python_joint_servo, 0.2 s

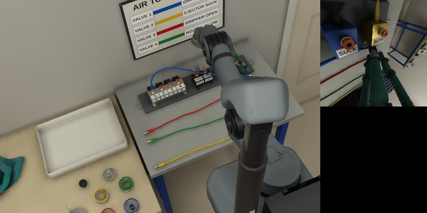R joints -6 14 78 58 -61 69 -44, 638 -212 42, -17 -55 -82, 71 -64 28, 28. Torso joints 870. Base. Camera -339 367 1403, 57 -11 -81, -35 -93 -13
arm.servo_j([-0.110, 0.250, 1.354, 1.006, -1.057, 1.211, -0.770])
arm.gripper.move(0.028)
torso.move(0.870)
base.move(0.000, 0.000, 0.000)

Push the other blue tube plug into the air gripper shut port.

arm.servo_j([-0.097, 0.254, 1.385, 0.996, -1.066, 1.176, -0.760])
